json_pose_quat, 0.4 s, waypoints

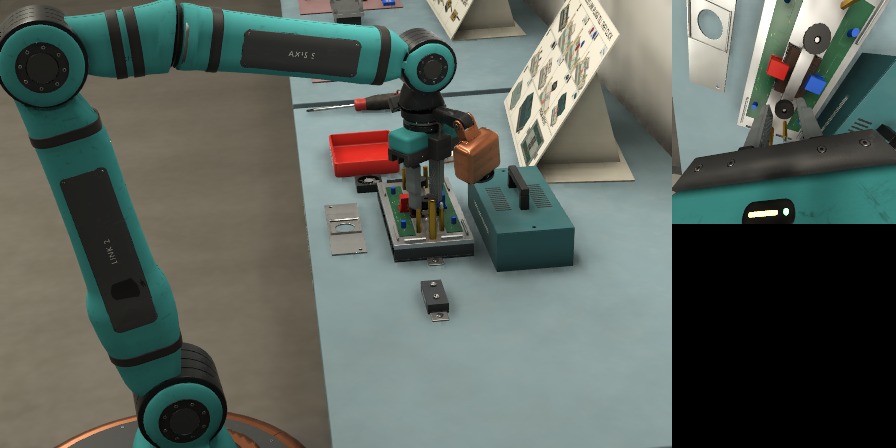R 481 -72 70, 0 0 -100, 97 25 0, 34. Base. Camera -269 -1447 782, 36 83 -43, 91 -42 -5
{"arm": {"position": [0.481, -0.072, 0.070], "rotation": [0.000, -0.613, -0.790, -0.002], "gripper": 0.034}, "base": [0.000, 0.000, 0.000]}

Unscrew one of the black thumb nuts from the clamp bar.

{"arm": {"rotation": [0.000, -0.896, -0.444, -0.001]}, "base": [0.000, -0.001, 0.000]}
